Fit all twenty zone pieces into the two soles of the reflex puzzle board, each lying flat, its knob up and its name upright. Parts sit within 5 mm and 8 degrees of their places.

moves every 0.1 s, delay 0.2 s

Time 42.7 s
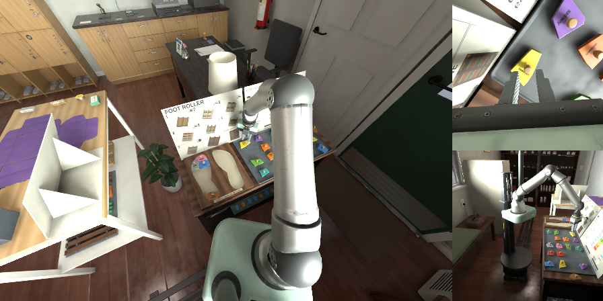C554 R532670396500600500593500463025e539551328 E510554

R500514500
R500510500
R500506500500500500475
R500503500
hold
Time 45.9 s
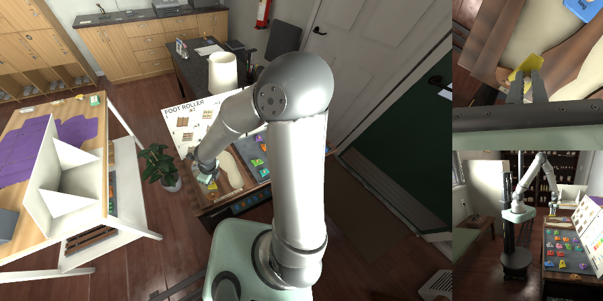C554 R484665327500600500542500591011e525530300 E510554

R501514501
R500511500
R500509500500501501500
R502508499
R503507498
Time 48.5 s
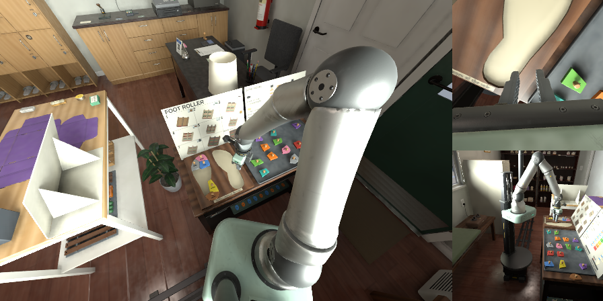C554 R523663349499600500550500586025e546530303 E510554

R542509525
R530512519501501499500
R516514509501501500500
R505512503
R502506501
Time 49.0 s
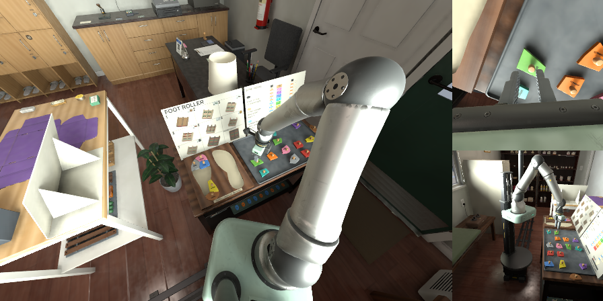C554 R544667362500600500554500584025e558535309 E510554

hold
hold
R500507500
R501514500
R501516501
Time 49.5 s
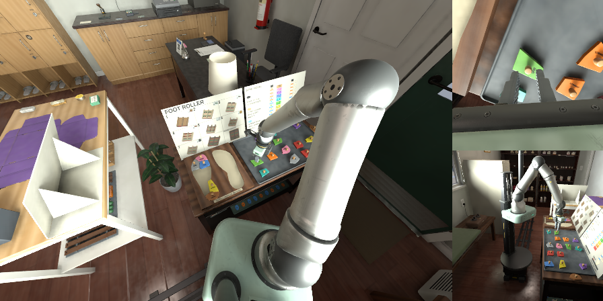C554 R545670362500600500554500584025e559537312 E510554

R500513500
R500509500
R500505500500500500475
hold
hold
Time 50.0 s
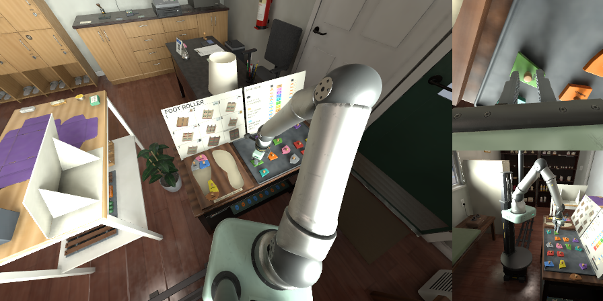C554 R546677362500600500554500584024e559541316 E510554

hold
R500499500
R500493500
R499485499
R496474497500502500500
R489466494500506500500
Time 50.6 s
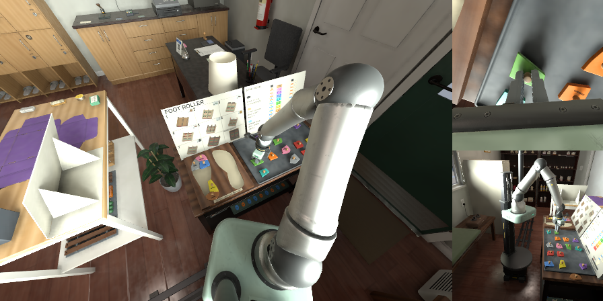C554 R545675362500600500554500584011e559540316 E510554

R473472485500517500500
R458483477499528500500
R450492473499533500500
R449497472499534500500
R449500471500535500500
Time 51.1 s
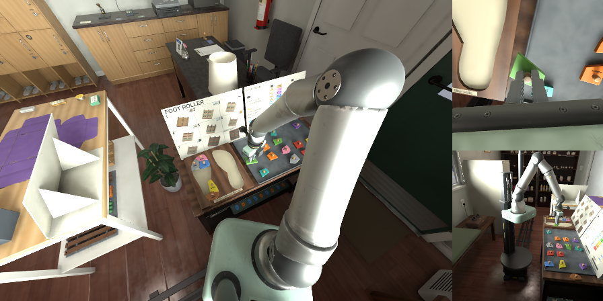C554 R531662354500600500578500563011e550531304 E510554

R449500472500535500500
R449500472500535501500
R449501472500535501500
R450501471500535500500
R450500472499534500500
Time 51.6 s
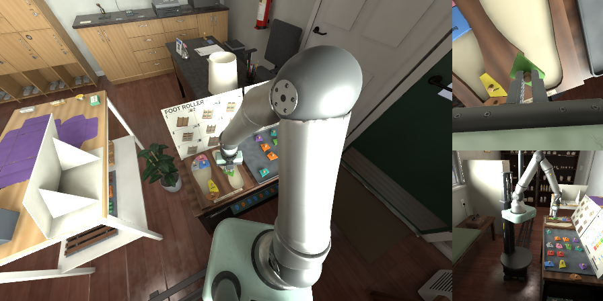C554 R503662339500600500600500501011e530527297 E510554

R455501475500528501500
R462504479500520501500
R474507485500511500500
R485508492
R494505497
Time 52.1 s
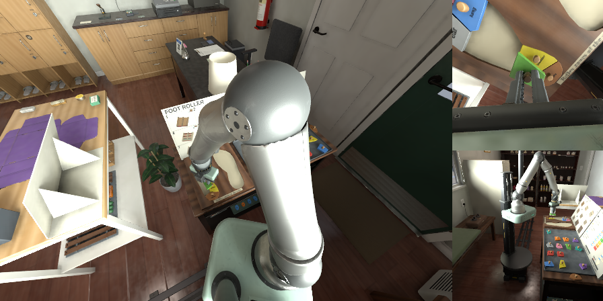C554 R479663325500600500588500452011e514528290 E510554

R499501500500500501500
hold
hold
R500506500
R500512500499500500500
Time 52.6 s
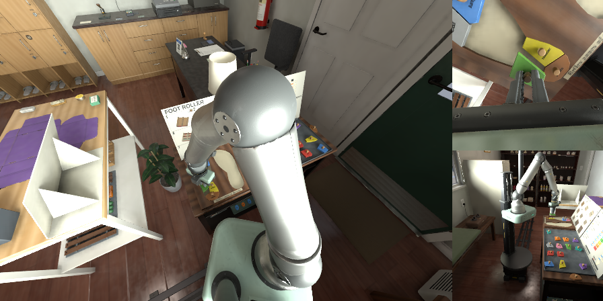C554 R476665324500600500587500451011e510529290 E510554

R500515500
R500514500
R500511500
R501509500
R501508497
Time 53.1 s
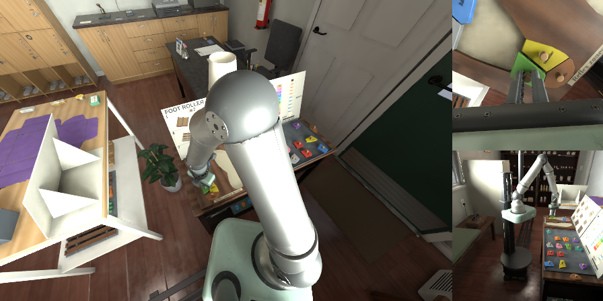C554 R476671324500600499587500451011e507533294 E510554

R502507495500499500500
hold
R500501499
hold
hold
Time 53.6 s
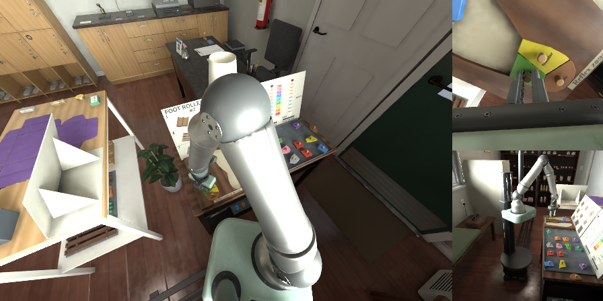C554 R477674323500600499588500452011e505534296 E510554

R500500500500500500514
hold
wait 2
R500499500
R500492500
R502484502
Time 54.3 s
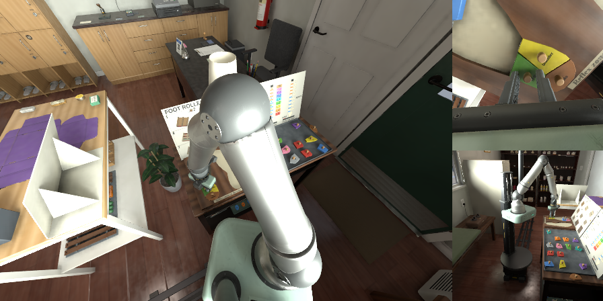C554 R477675323500600499588500452025e505534296 E510554

R509477510500502500500
R518475520500504500500
R530482532500508500500
R538492541500512500500
R541498544500514499500
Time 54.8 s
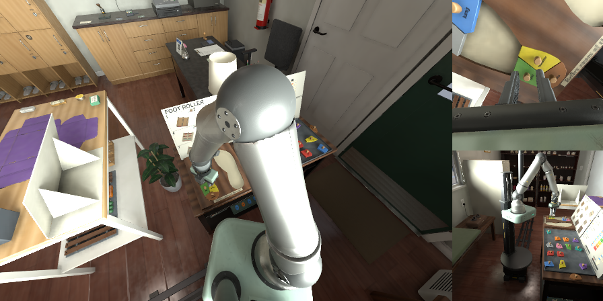C554 R481665327500600500586500449025e512529292 E510554

R541499544500514499500
R541500544500514500500e519507522
R542500544500514500500
R542500544500515500500
R540500544501515500500
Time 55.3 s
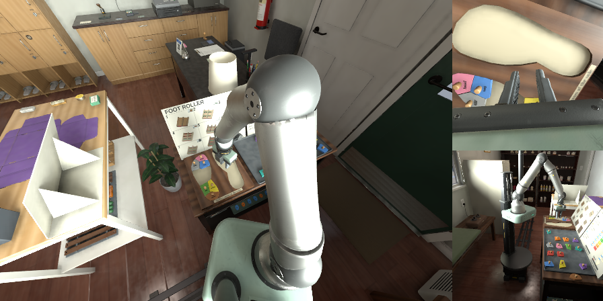C554 R503663351500600499570500429025e523531302 E510554

R541500545501514500500
R541500544500514500500
R542500544500514499500
R541500544501514499500
R541501544501514500500
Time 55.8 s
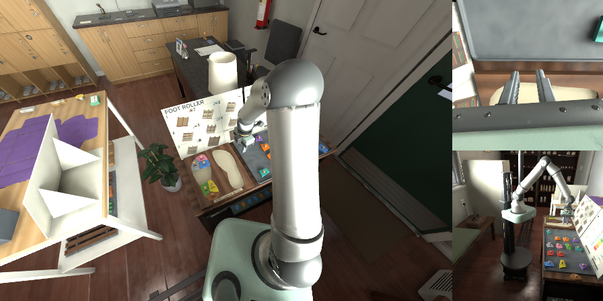C554 R526663375500600499548500412025e531538314 E510554

R540503543501513500500
R536507539501511500500
R530511533500507500500
R520514521500503500500
R509514509
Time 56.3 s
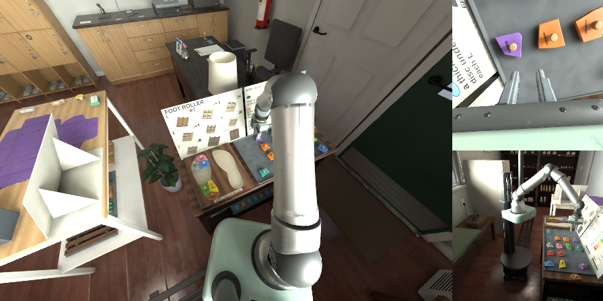C554 R548664399500600500525500403025e539551328 E510554

R502508503
hold
hold
hold
R499507500
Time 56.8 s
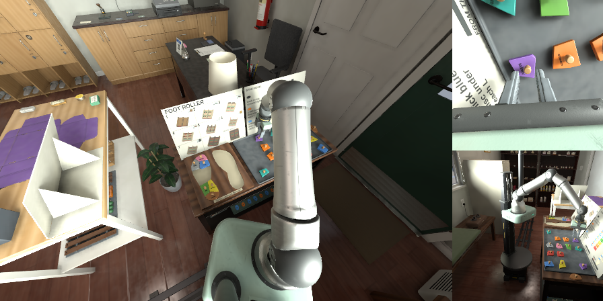C554 R554670405500600500522500402025e542558333 E510554

R499514500
R499515500
R500512500
R500509500
R500505500500501500475
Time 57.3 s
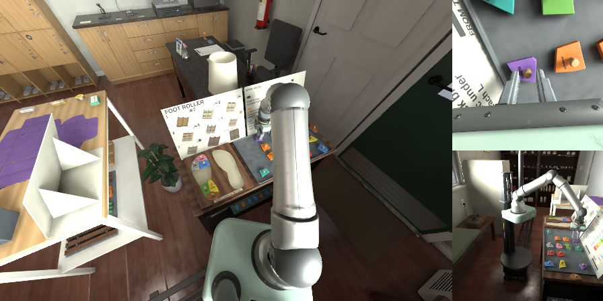C554 R554675405500600500522500402025e542560334 E510554

R500502500
hold
hold
R500500500
R500493500
R499483499500499500500
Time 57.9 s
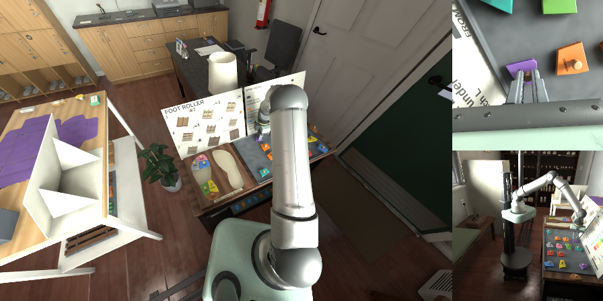C554 R554677405500600500521500402011e542561335 E510554

R494471495500495500500
R487465489500489500500
R478473481500478500500
R470486474500466500500
R468495473500461500500
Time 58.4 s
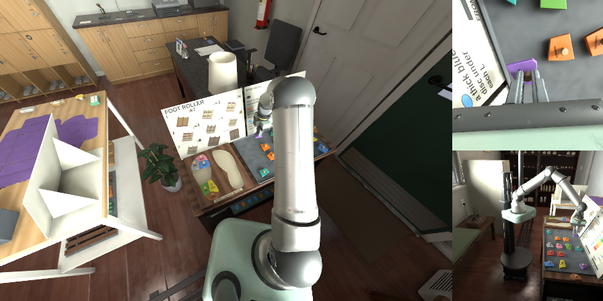C554 R550664401500600501534501406011e541553330 E510554

R469498473499460500500
R469500473499459500500
R469500472500459500500
R469500472500460500500
R468500473500460500500
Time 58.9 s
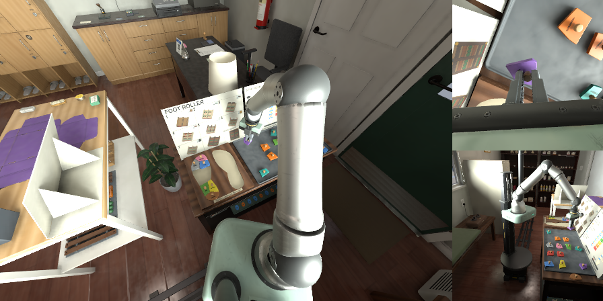C554 R532662386500600500590500456011e540543320 E510554

R468500473500460500500
R469499473499460500500
R469500473499459500500
R469500473500459500500
R469500473500460500500e499496495
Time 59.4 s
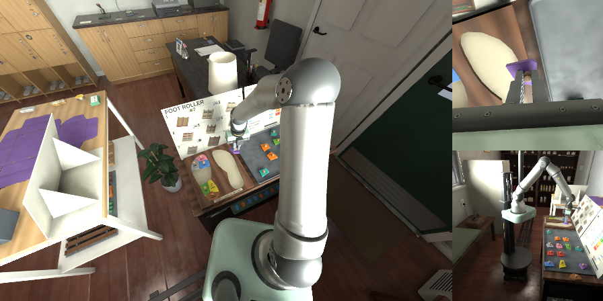C554 R514661371500600500595500532011e538537314 E510554

R468500473500460500500e499497496
R469500473500460500500
R468500473500460500500
R468500473500460500500
R469501472499461500500
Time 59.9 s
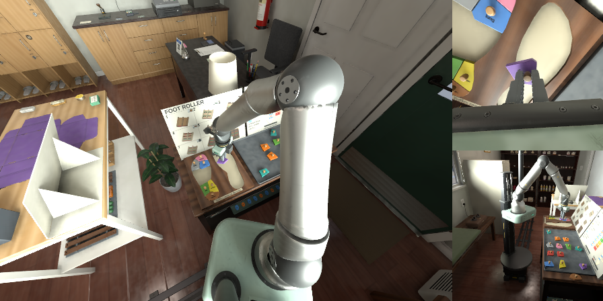C554 R497661356500600500544500590011e537535311 E510554

R468502472499465500500
R468504473500473500500
R476506479500485500500
R487508488500495500500
R495506495500499501500
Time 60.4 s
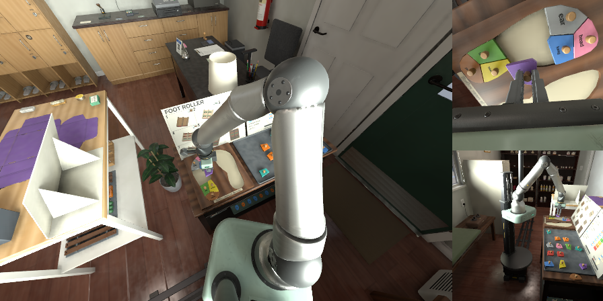C554 R479663341500600500483500598011e531536311 E510554

hold
R500499500500500500500
hold
hold
R500506501
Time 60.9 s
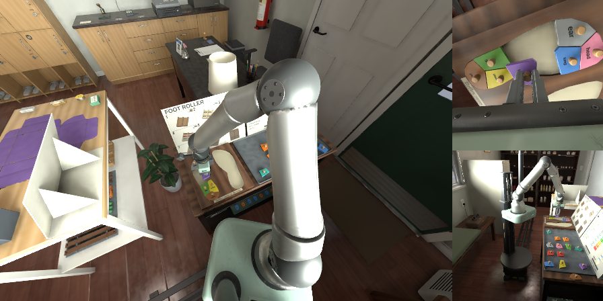C554 R477665339500600500480500598011e528537311 E510554

R500513501
R500515501
R500513500
R500511500
R501509500
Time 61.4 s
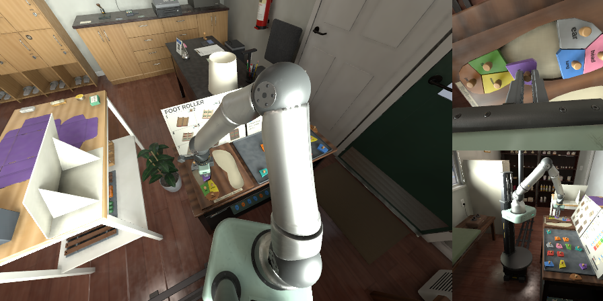C554 R477670340500600500480500598011e527539314 E510554

R502508499
R502507499
R501504500
hold
hold
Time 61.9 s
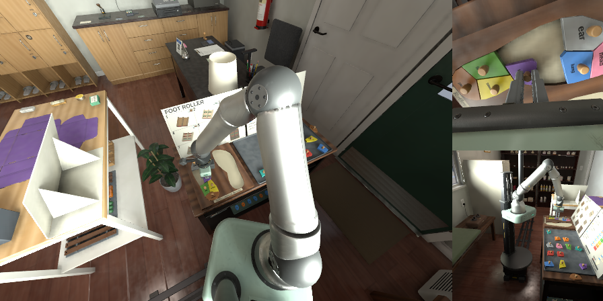C554 R478674339500600500480500598011e524541316 E510554

R500501500500500500514
hold
hold
hold
R500495500
R500488500
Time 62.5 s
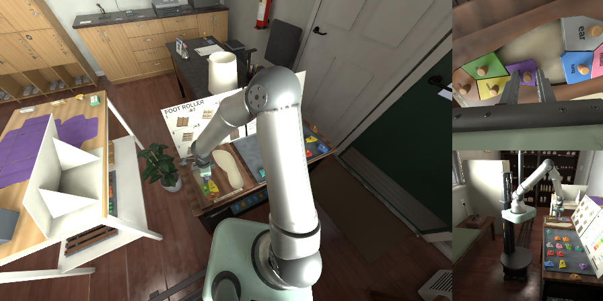C554 R478674339500600500480500598025e524542316 E510554

R509480500500501500500
R522475502500504500500
R538477504500508500500
R552487505500512500500
R559496506500514500500
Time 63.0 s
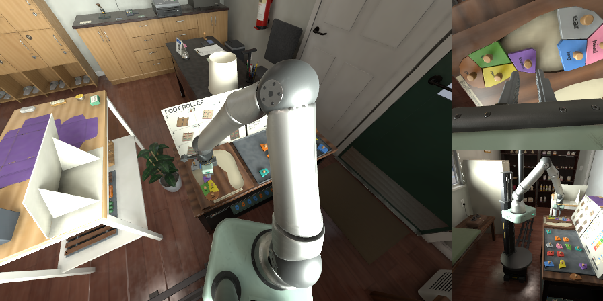C554 R482666340500600500483500599025e530536311 E510554

R561499506499514500500
R562500506499514500500
R562500506500515500500
R562500506500515499500
R562501505500514499500
